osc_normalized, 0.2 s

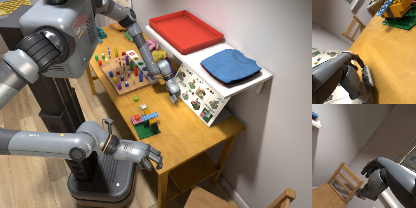R 419 -412 379, 47 -6 -88, 87 -15 47, 44, tips 17 16 124, 26 77 125, 6 77 125, -13 40 67. L 501 261 24, 20 8 -98, -55 84 -5, 35, tips 17 -12 111, 27 -82 112, 6 -45 65, -13 -42 58. Base. Camera 465 -776 1045, -5 69 -72, 100 8 1

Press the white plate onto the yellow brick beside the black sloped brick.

[0.000, 0.000, 0.000, 0.000, 0.000, 0.000, 0.07, 0.000, 0.000, 0.000, 0.000, 0.000, 0.000, 0.000, 0.000, 0.000, 0.000, 0.000, 0.000, 0.165, -0.155, 0.070, 0.000, 0.000, 0.070, 0.59, 0.000, 0.000, 0.000, 0.000, 0.000, 0.000, 0.000, 0.000, 0.000, 0.000, 0.000, 0.000, 0.000, 0.000, 0.000]
